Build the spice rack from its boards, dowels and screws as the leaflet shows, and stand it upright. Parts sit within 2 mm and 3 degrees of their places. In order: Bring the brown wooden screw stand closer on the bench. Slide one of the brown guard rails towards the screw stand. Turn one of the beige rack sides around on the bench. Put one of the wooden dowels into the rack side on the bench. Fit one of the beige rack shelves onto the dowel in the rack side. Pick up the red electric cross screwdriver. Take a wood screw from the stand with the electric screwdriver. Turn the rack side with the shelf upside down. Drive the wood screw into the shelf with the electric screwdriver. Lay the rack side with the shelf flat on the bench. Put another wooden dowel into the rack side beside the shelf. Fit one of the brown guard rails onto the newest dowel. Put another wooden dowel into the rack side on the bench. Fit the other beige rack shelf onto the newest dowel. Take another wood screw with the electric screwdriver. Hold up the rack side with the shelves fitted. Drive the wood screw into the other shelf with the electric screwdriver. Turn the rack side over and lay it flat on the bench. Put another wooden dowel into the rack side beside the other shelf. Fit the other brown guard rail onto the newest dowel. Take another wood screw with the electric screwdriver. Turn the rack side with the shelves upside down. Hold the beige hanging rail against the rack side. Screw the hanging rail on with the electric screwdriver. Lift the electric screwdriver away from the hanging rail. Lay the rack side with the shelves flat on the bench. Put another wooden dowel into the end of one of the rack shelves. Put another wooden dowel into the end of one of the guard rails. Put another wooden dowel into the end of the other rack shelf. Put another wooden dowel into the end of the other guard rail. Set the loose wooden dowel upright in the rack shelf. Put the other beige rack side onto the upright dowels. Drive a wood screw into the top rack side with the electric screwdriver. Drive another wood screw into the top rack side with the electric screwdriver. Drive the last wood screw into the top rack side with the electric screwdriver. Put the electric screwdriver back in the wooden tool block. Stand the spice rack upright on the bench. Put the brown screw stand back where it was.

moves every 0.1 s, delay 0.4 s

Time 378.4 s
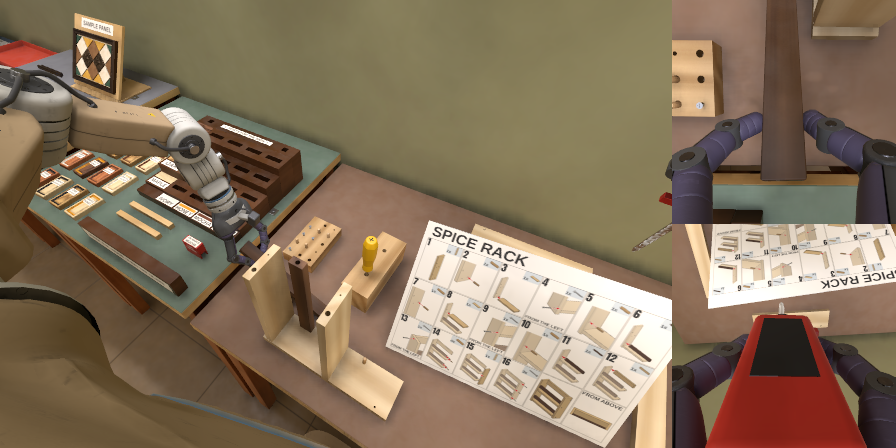C549 R592556307512597521420496560035t500473645i500524646e590489235 L459648360529594484451501413025t500520646i500479646e411550334

L522457487
L522460487
L521463487e508483504
L518467488
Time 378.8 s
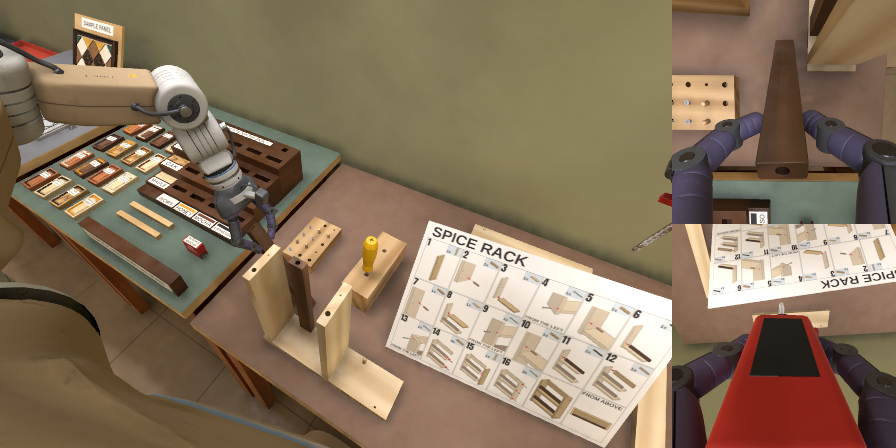C549 R592556307512597521420496560035t500473645i500524646e590489235 L467630355529594484451501413025t500520646i500479646e408543333

L514473491
L510480493
L507486494
L504492496
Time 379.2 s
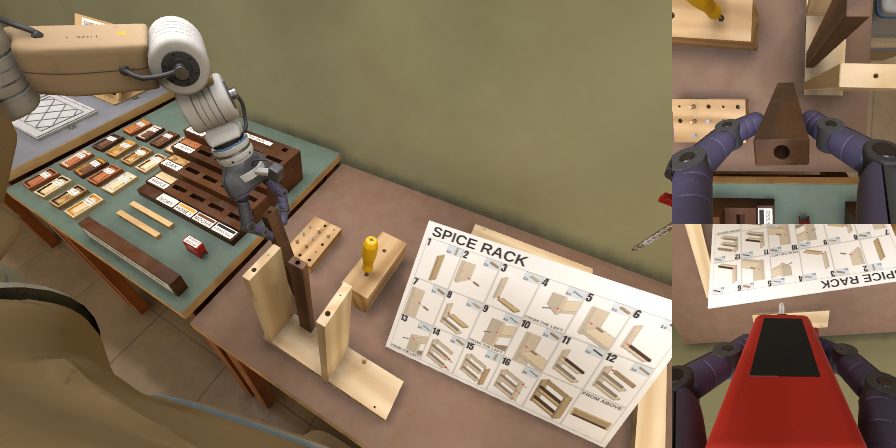C549 R592556307512597521420496560035t500473645i500524646e590489235 L476614351529594484450501413025t500520646i500479646e410537334

hold
hold
hold
Lt500481492i500528487
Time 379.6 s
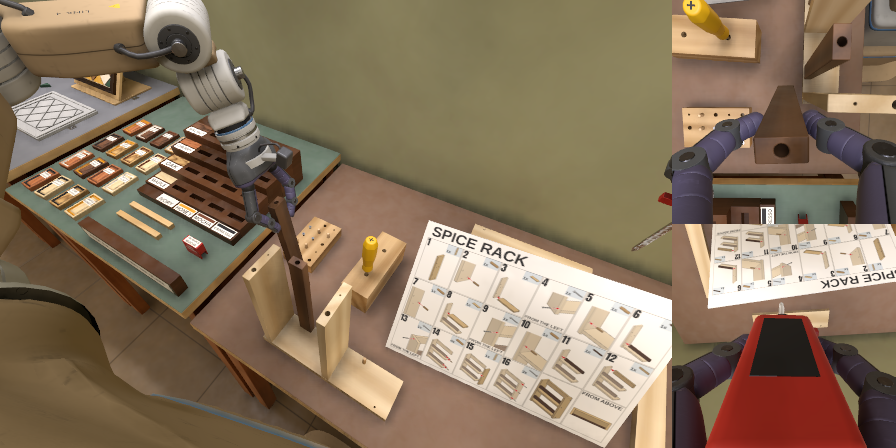C549 R592556307512597521420496560035t500473645i500524646e590489236 L479609349529594484450500413025t500520646i500479646e411534334

Lt500469483i500544473
Lt500463477i500551463
Lt500463477i500551463
Lt500464478
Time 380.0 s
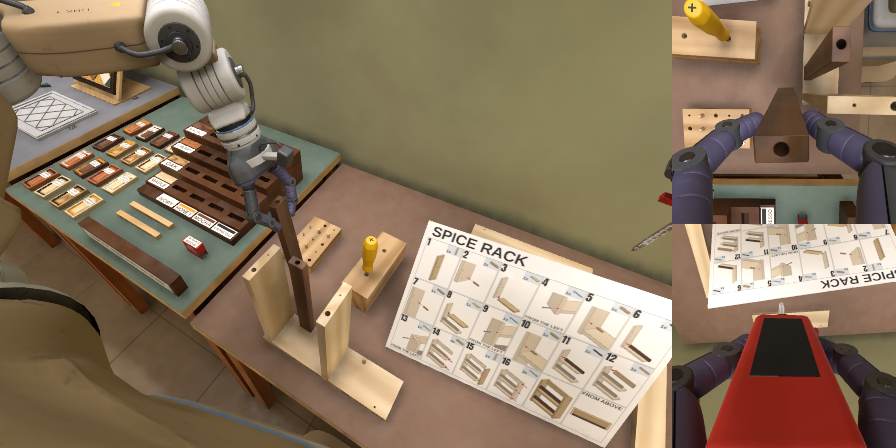C549 R592556307512597521420496560035t500473645i500524646e590489235 L479608349529594483450500413024t500520646i500479646e412534334

hold
hold
L501498498
L503498497500501500500
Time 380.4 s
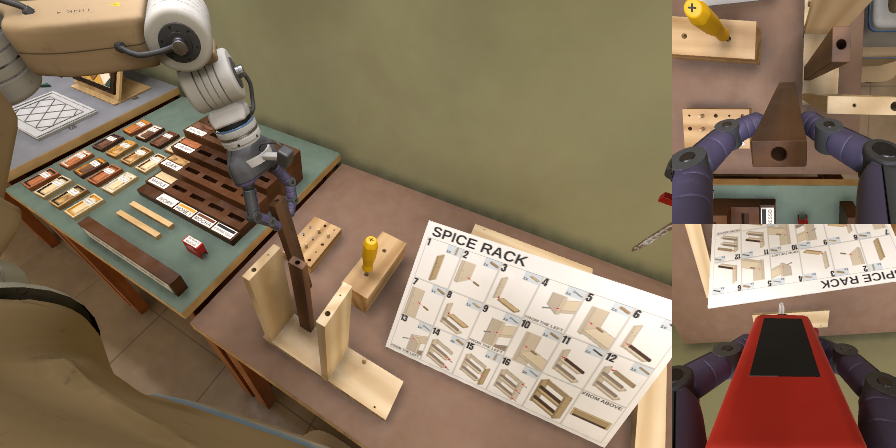C549 R592556307512597521420496560035t500473645i500524646e590489235 L479608349529594483450500413022t500518645i500479646e412534334

L506497495501503500500
L508496493502506500500
L512495490502508501500
L515494487503510501500
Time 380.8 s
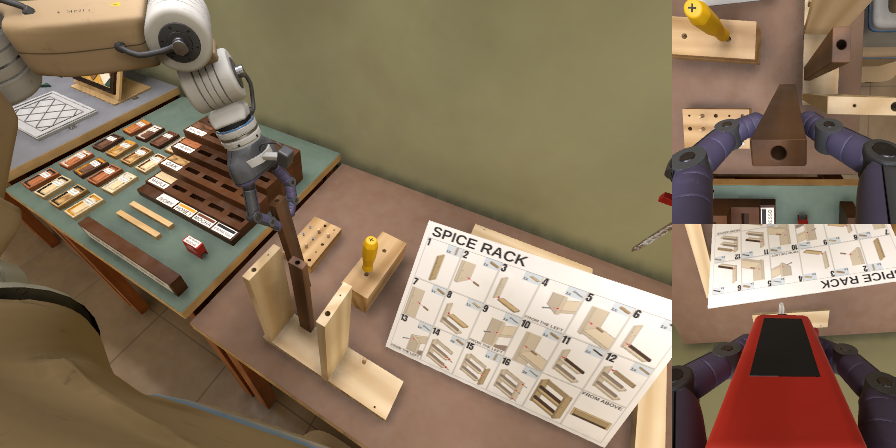C549 R592556307512597521420496560035t500473645i500524646e590489235 L479608348529594483450500413022t500518645i500479646e412534334

L519493485503513501500
L522492483504515501500e526486506
L524491482504517501500e530481505
L524491481504517502500
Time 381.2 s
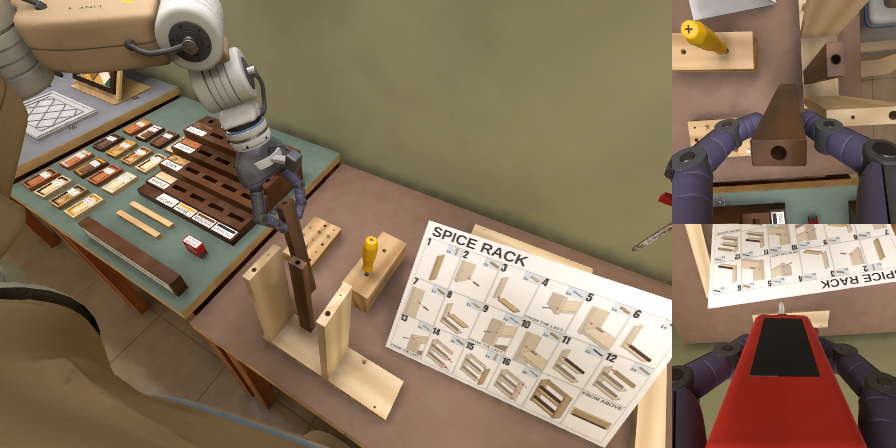C549 R592556307512597521420496560035t500473645i500524646e590489235 L484607345526595483440502420022t500518645i500479646e416533336

L524491481504517502500
L525491481505517501500
L525491481505518501500
L525491481504518501500
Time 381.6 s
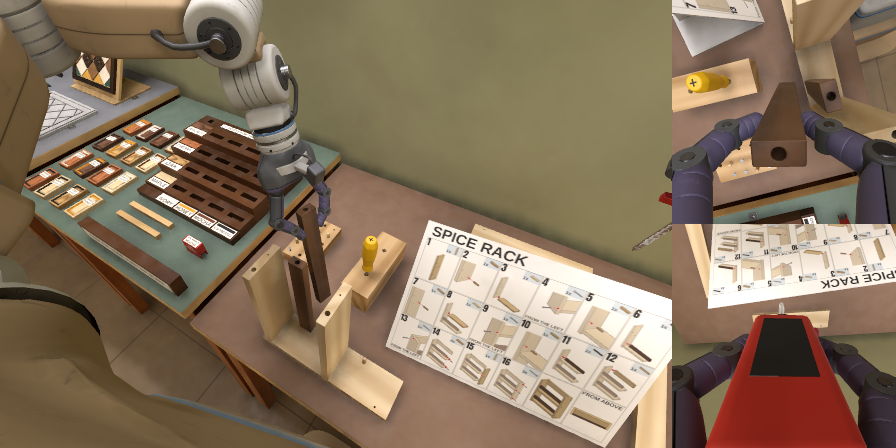C549 R592556307512597521420496560035t500473645i500524646e590488235 L494604338520597483423505437022t500518645i500479646e428526338

L526491480504518501500e538483495
L525492481504517501500t500465479i500552462e537479491
L524492481505517502500
L525491481505517501500
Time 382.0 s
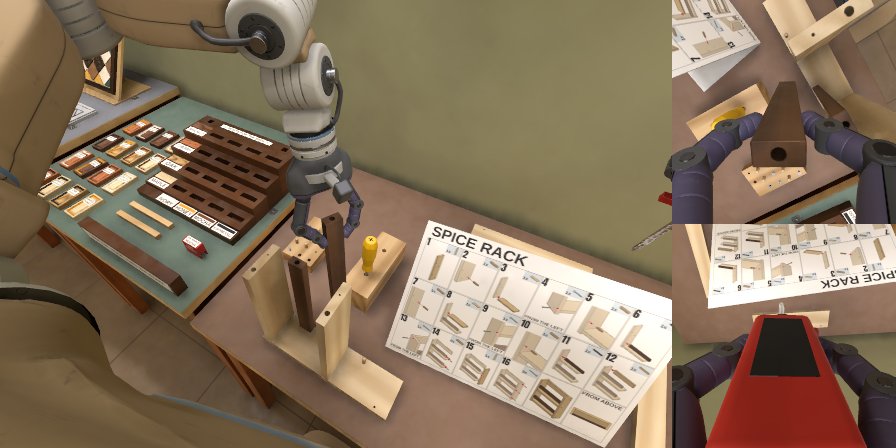C549 R592556307512597521420496560035t500473645i500524646e589488236 L504601331514598485409507460022t500518645i500479646e441522339

L524491481504517501500
L524492481504517501500
L524492481505517501500
L523492481505517501500
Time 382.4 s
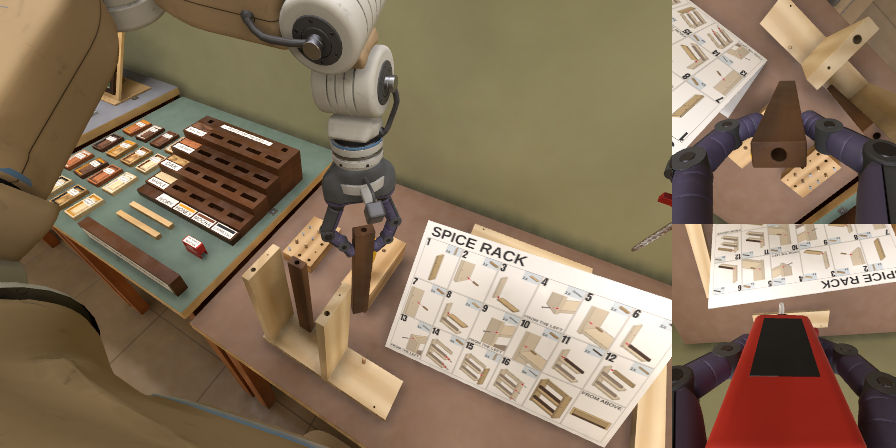C549 R592556307512597521420496560035t500473645i500524646e589488236 L514598323508599489401506485022t500518645i500479646e456515335

L520495481504518502500
L516498483502518502500
L506504487501517501500
L496510490499516501500
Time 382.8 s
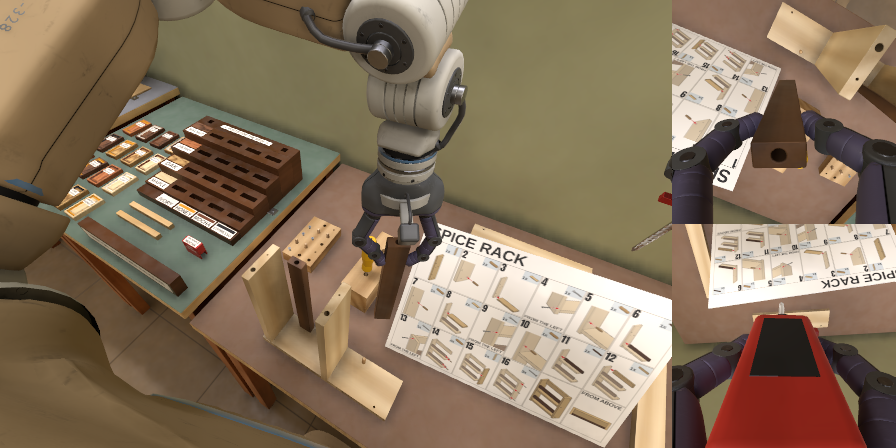C549 R592556307512597521420496560035t500473645i500524646e589488236 L525596316504600494401504510022t500518645i500479646e470511328

L486517494497514501500e498508506
L479521498495513501500e492510510
L476521499495511501500
L478518500495508501500
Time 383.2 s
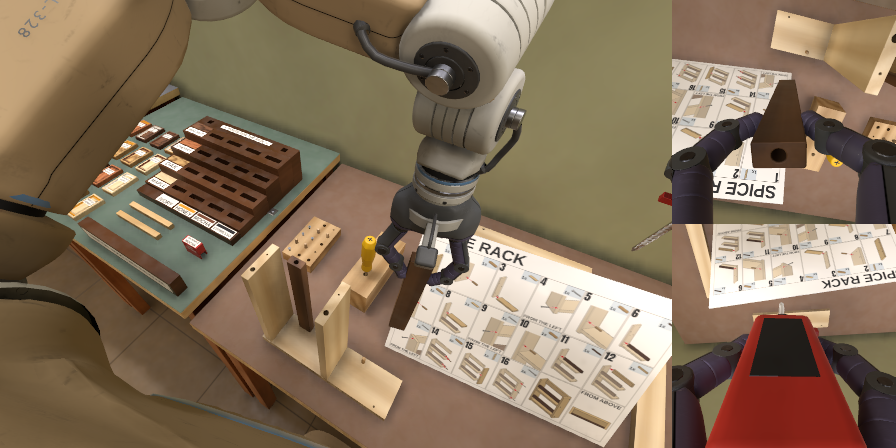C549 R592556307511597521420496560035t500473645i500524646e589489236 L528598310499600495407501536022t500518645i500479646e477511324

L482514500496506501500
L487510499497504501500e494513509
L492505499
L496502499499501500500
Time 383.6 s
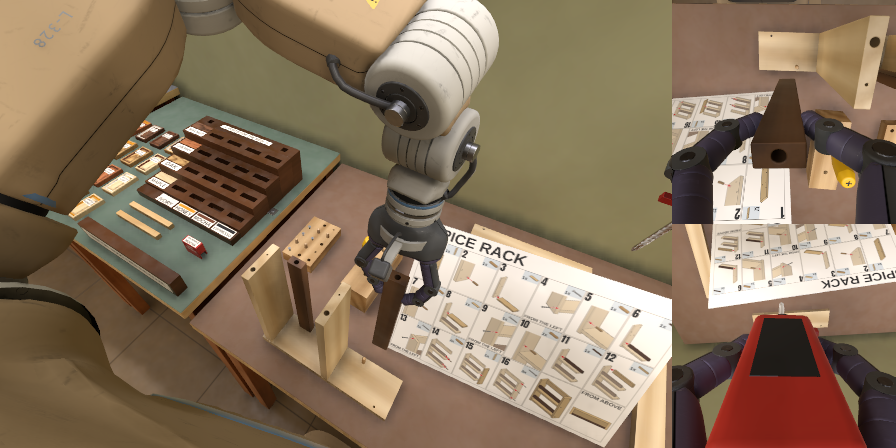C549 R592556307511597521420496560035t500473645i500524646e589488236 L520607310496599489414503550022t500518645i500479646e473515329

L498500499500501500500
hold
L499499499
hold
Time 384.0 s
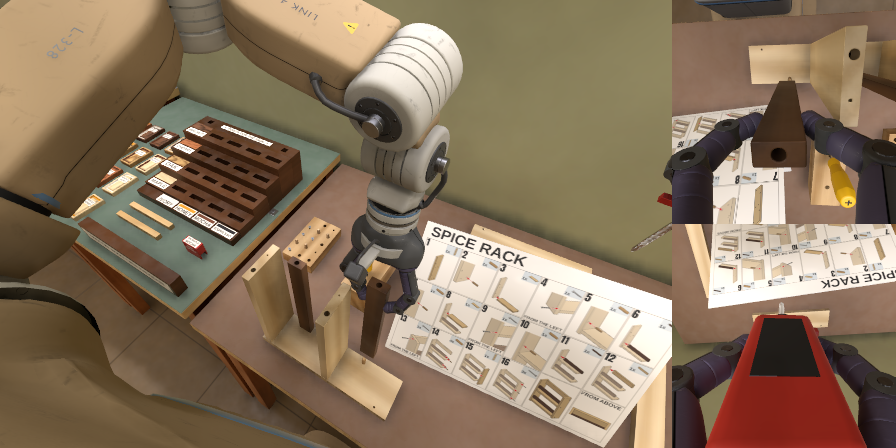C549 R592556307511597521420496560035t500473645i500524646e589489236 L516611310495599486416504554022t500518645i500479646e471519332

hold
L499498499
hold
L498498500
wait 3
L499500498
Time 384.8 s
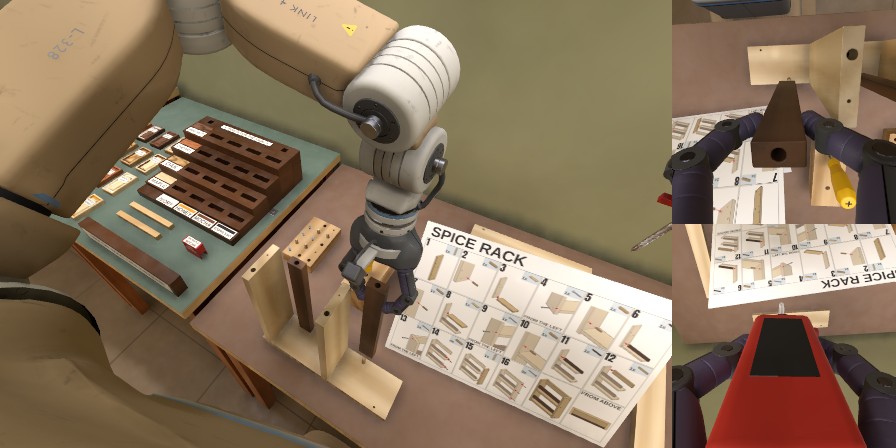C549 R592556307511597521420496560035t500473645i500524646e589489236 L516611310495599486416503554022t500518645i500479646e470519332

L499502498
L499505498
L498507498
L498510498
L498511498
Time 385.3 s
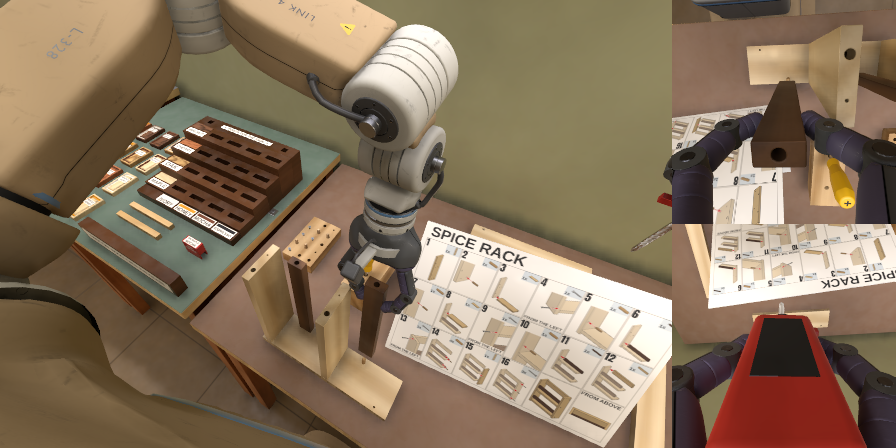C549 R592556307511597521420496560035t500473645i500524646e589489236 L515611310495599486416503554022t500518645i500479646e470519332

L498510498
L498508498
L499506498
L499502499
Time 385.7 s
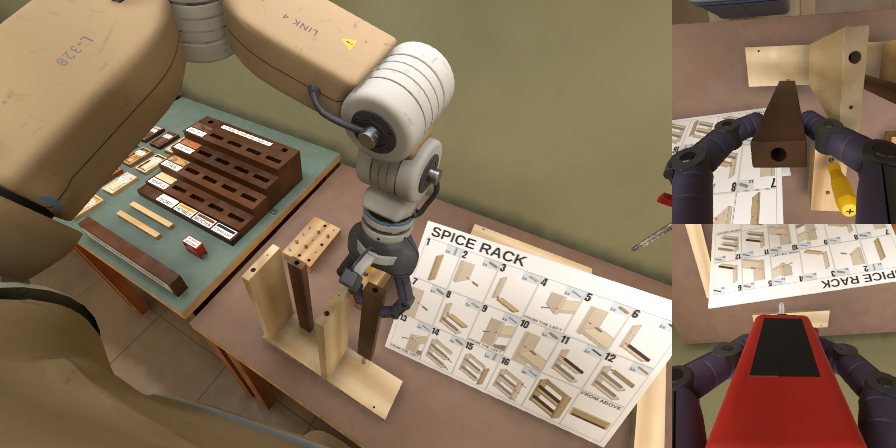C549 R592556307511597521420496560035t500473645i500524646e589489236 L515615310495599486416503554022t500518645i500479646e471523333

L499500499
hold
hold
hold
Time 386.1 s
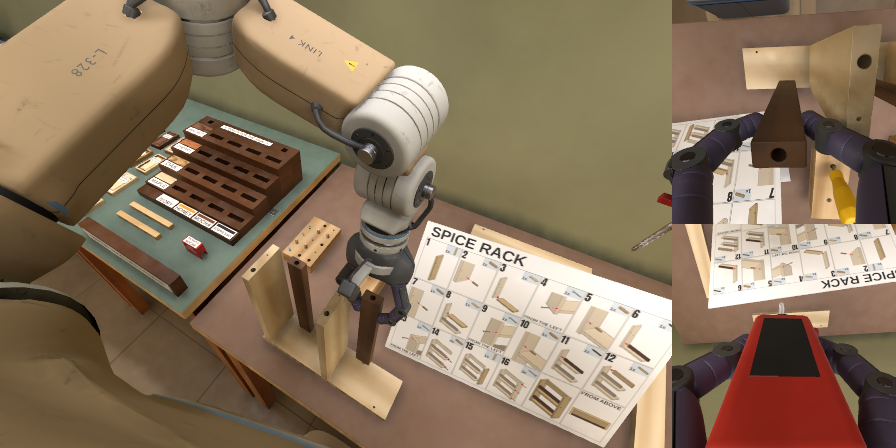C549 R592556307511597521420496560035t500473645i500524646e589489236 L515619309495599486416503554022t500518645i500479646e472525333

hold
L499500499
hold
L499500499
L500501499
L500503499
L499503499
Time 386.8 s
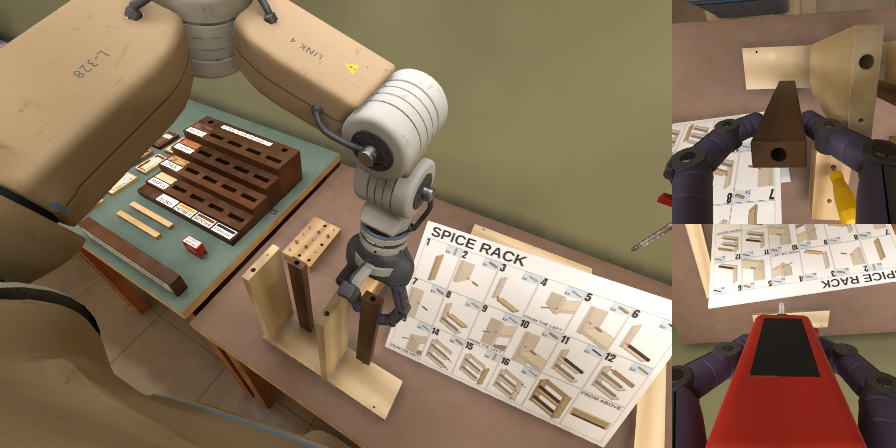C549 R592556307511597521420496560035t500473645i500524646e589489236 L515620309495599486416503554022t500518645i500479646e472525333

L499503499t500465480i500552461
L498504499
L498505500
L498504500
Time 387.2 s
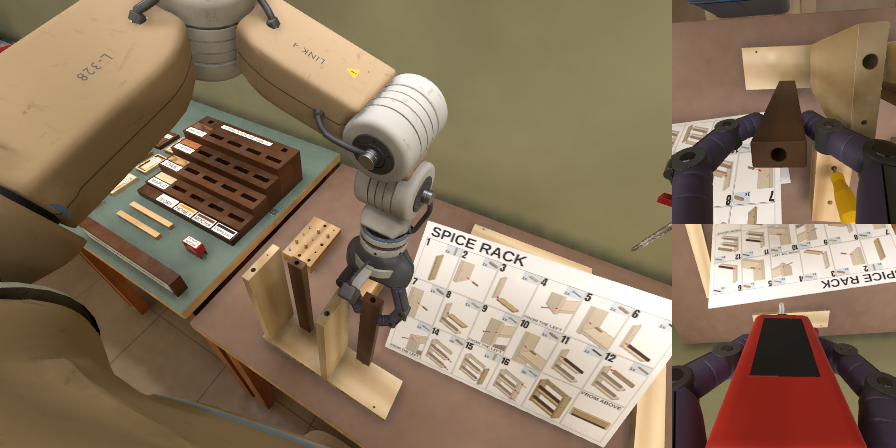C549 R592556307511597521420496560035t500473645i500524646e589489236 L515621309495599486416503554022t500518645i500479646e472526333

hold
L498499499
hold
hold
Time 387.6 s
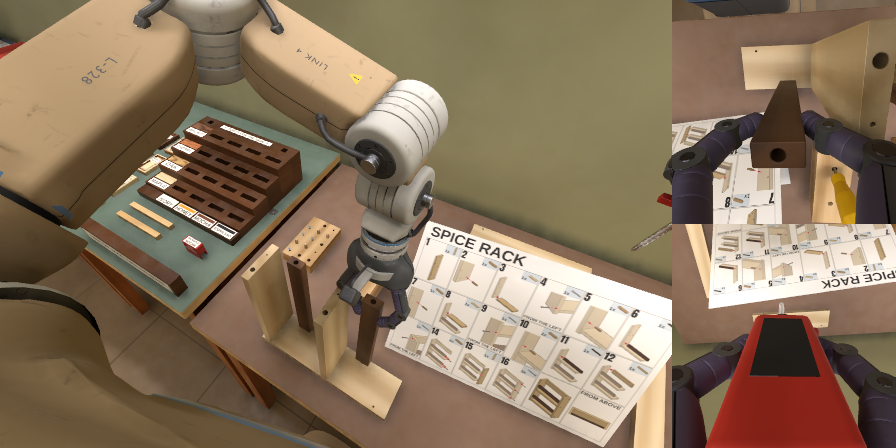C549 R592556307511597521420496560035t500473645i500524646e589489236 L515622310495599487416503554022t500518645i500479646e473527333

L498499499
hold
hold
L498499499t500478490i500536481
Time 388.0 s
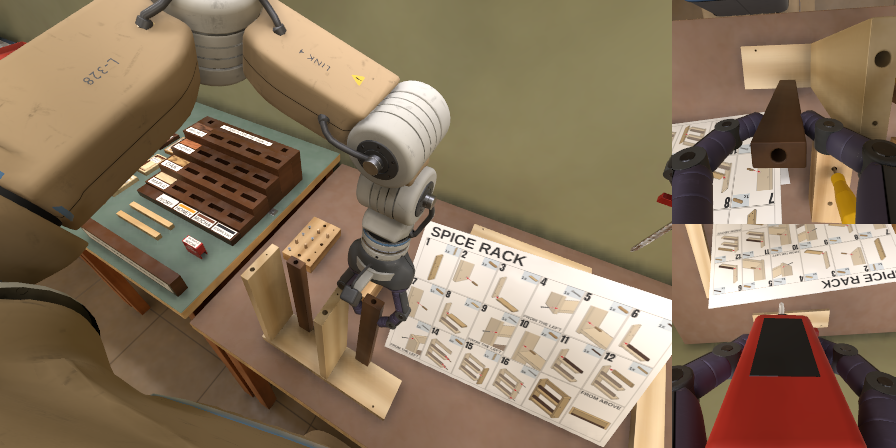C549 R592556307511597521420496560035t500473645i500524646e589489236 L515622310494599487416502554022t500518645i500479646e473527333

Lt500496499i500507498
L498499499t500502500i500499500
Lt500504500i500497500
Lt500504500i500497500
hold
Lt500503500
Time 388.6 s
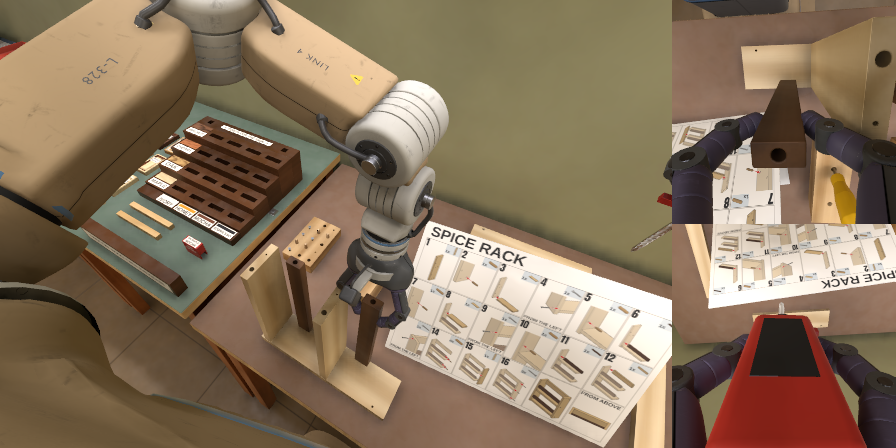C549 R592556307511597521420496560035t500473645i500524646e589489236 L515622310495599487416503554025t500519645i500478646e473527333

hold
hold
Lt500502500
hold
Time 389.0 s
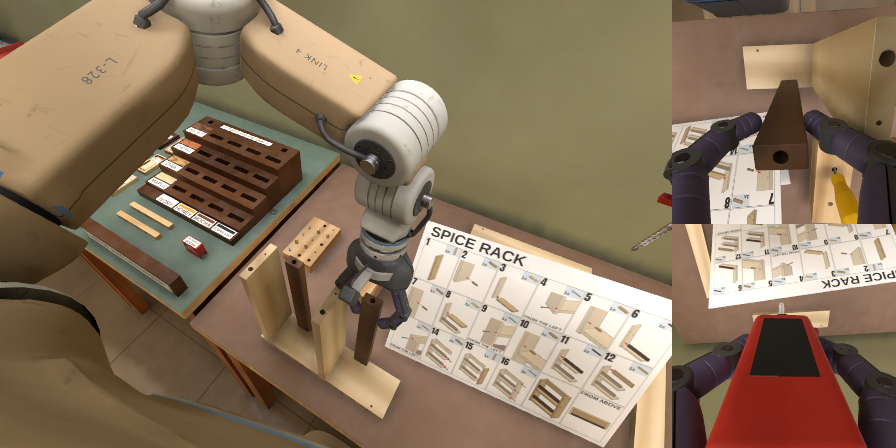C549 R592556307511597521420496560035t500473645i500524646e589489236 L515622309495599487416503554031t500522645i500475646e472527333

hold
L499483500504500498500
L500467500509500496500
L501464499509500496500
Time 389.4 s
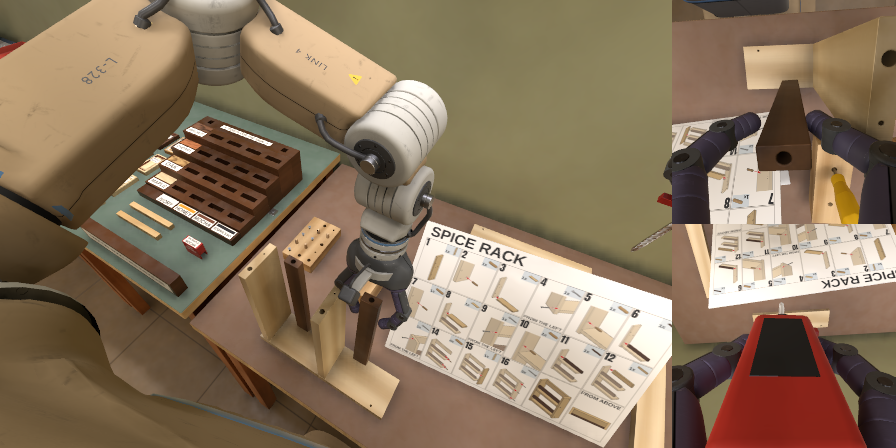C549 R592556307511597521420496560035t500473645i500524646e589489236 L515622310495599487416503554033t500524645i500475646e472527333

L501471499507500497500t500499500
L500483499504500498500
L500494500i500499500
Lt500501500
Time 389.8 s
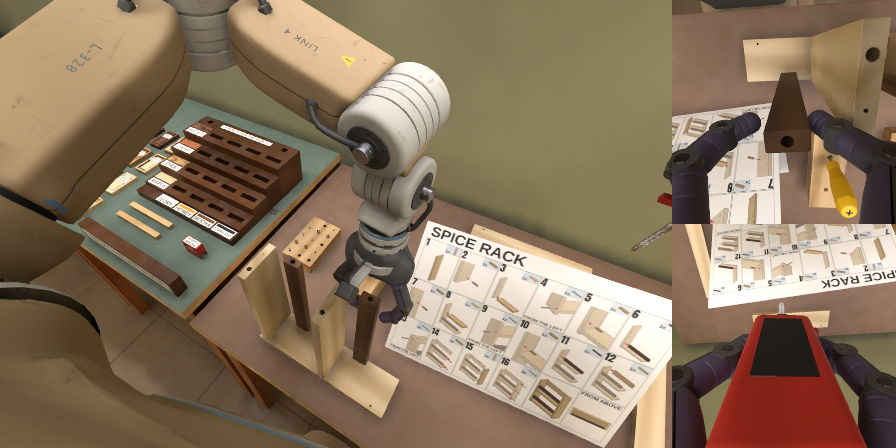C549 R592556307511597521420496560035t500473645i500524646e589489235 L515613310498600495416501554034t500526645i500475646e471519331

Lt500502501
L499499498i500499500
Lt500502501
L499499498
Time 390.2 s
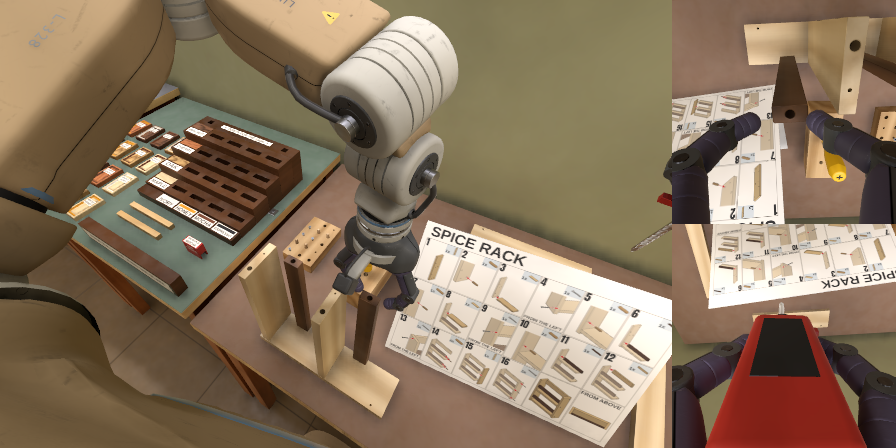C549 R592556307511597521420496560035t500473645i500524646e589489236 L516608311501600500416501554034t500525645i500475646e470516331

L499499498
hold
L500499498
hold
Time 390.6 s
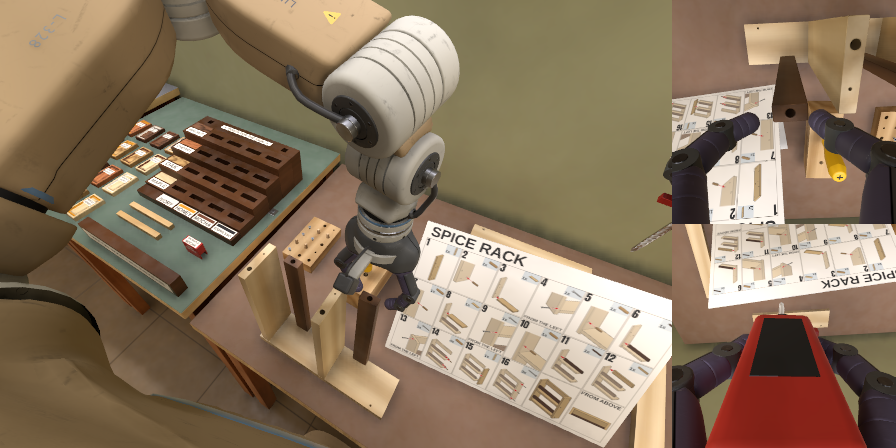C549 R592556307511597521420496560035t500473645i500524646e589489236 L515608310501600499416501554037t500527646i500474646e470516331

hold
Lt500495500i500504500
hold
Lt500495500i500504500
Lt500495500i500504500
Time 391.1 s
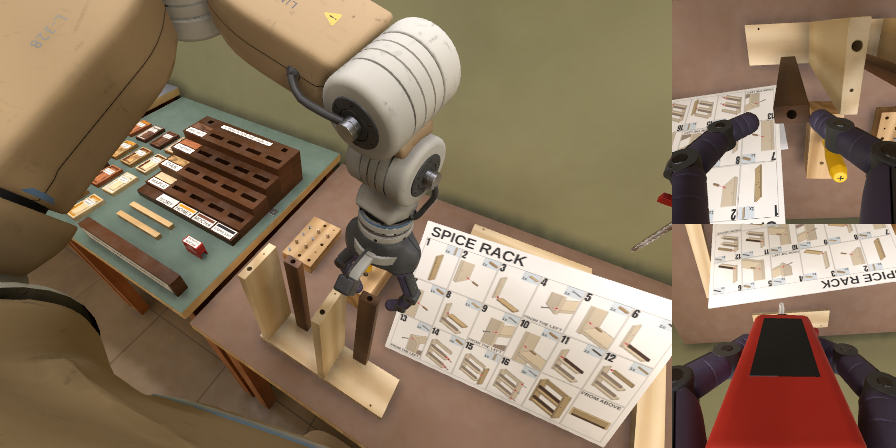C549 R592556307511597521420496560035t500473645i500524646e589489236 L516608310501600499416501554037t500527646i500474646e470516331

Lt500495500i500504500
Lt500495500i500504500
Lt500495500i500504500
Lt500495500i500504500
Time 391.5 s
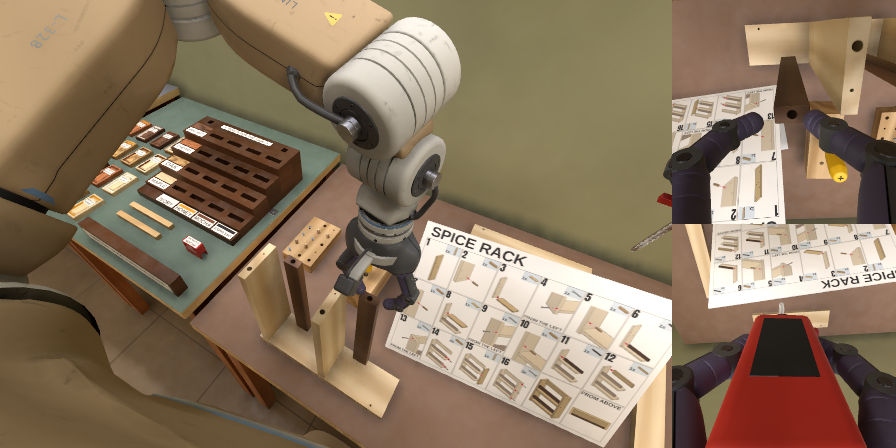C549 R592556307511597521420496560035t500473645i500524646e589489236 L516608310501600499416501554027t500522646i500478646e470516331

Lt500495500i500504500
Lt500495500i500504500
Lt500495500i500504500
Lt500495500i500504500
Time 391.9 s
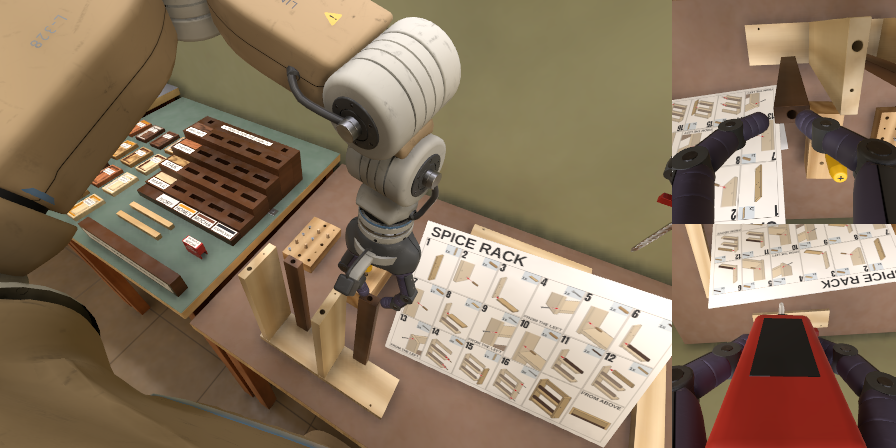C549 R592556307511597521420496560035t500473645i500524646e589489236 L516608310501600499416501554016t500515646i500482646e470516331

Lt500495500i500504500
Lt500495500i500504500
Lt500497500i500504500
Li500504500
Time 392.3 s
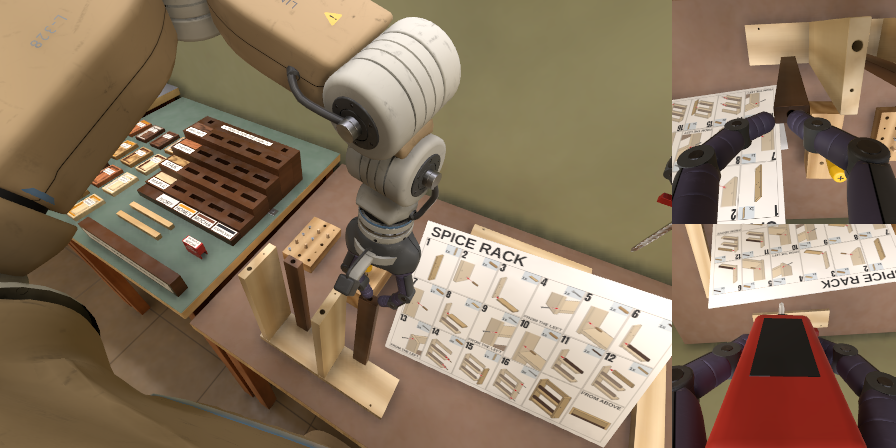C549 R592556307511597521420496560035t500473645i500524646e589489236 L516608310501600499416501554006t500509646i500487646e470516331

Lt500491495i500513494
Lt500478487i500531481
Lt500473482i500537474
Lt500480488i500528483
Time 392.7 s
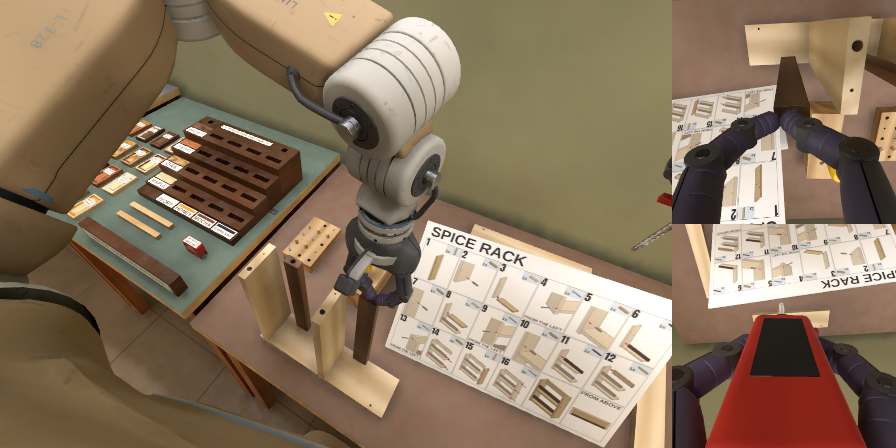C549 R592556307511597521420496560035t500473645i500524646e589489236 L516608310501600499416501554000t500505646i500490647e470516331

Lt500488493i500519490
Lt500495497i500509496
Lt500501500i500501500
L499499500t500501499i500500499
Li500500499
Li500501499
hold
Lt500486492i500521489
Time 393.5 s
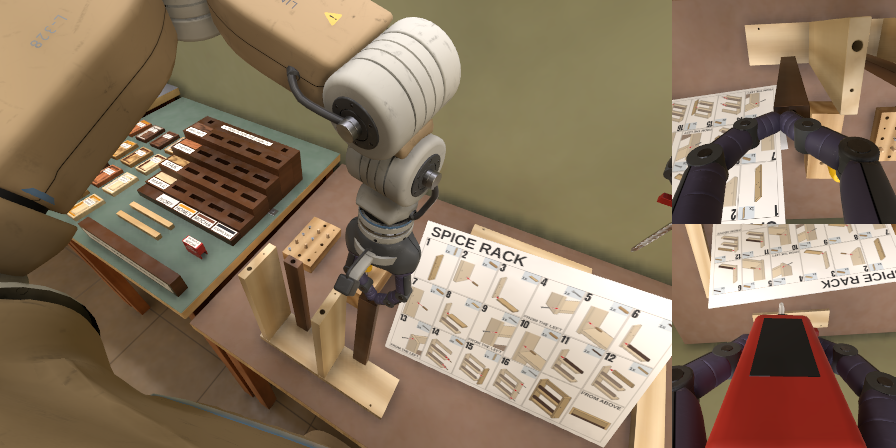C549 R592556307511597521420496560035t500473645i500524646e589489236 L516608310501600499416501554000t500505645i500491646e470516331

Lt500502501i500500501
L499501499i500499502
L499504499i500498502
L499506499i500501501
L499506499i500503500
L499507499t500503500
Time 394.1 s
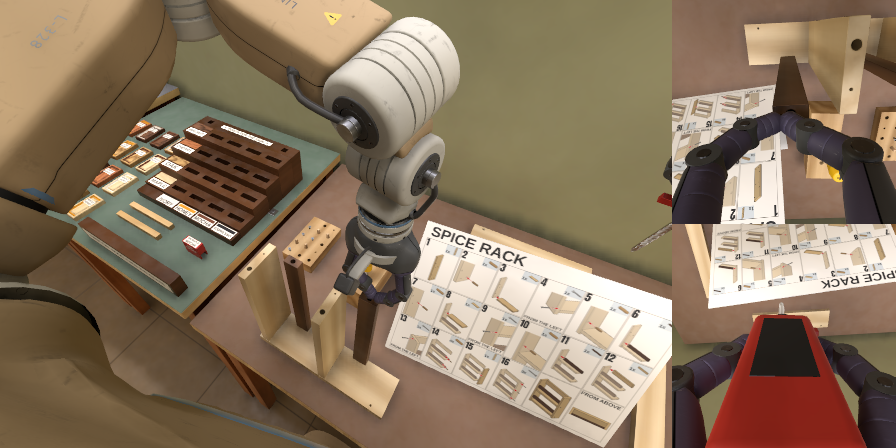C549 R592556307511597521420496560035t500473645i500524646e589489236 L516608310501600499416501554000t500506645i500491646e470516331

L498507499t500495497i500510495
L498508499t500480488i500529481
L498509499t500468477i500543463
L499509499t500467475i500544459
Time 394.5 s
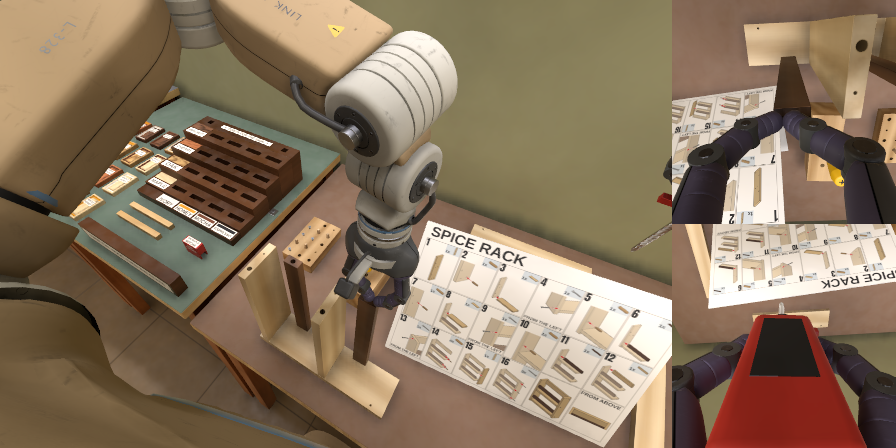C549 R592556307511597521420496560035t500473645i500524646e589489236 L516611310501600499416501554000t500508645i500492646e471518331

L499509499t500468476i500544460
L499509499t500468477i500544461
L498511499
L498511499t500469478
